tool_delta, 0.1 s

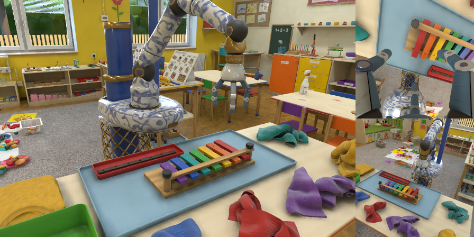R 194 255 854, 1 100 -1, -93 0 -37, 108, tips 0 -62 147, 52 30 147, -54 31 147. Base. Camera 466, 0 34 94, 100 -1 0

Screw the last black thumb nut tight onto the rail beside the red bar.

R490505494500499495532t500484500i516509500m484509500 B500500500
